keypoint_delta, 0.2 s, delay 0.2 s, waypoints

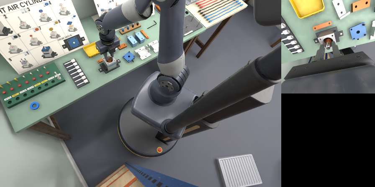R -80 711 518, 0 100 0, 81 0 58, 26. Base. Camera 1608, 12 91 39, 99 -13 0

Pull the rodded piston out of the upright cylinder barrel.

R501500500519500515477500485 B500500500
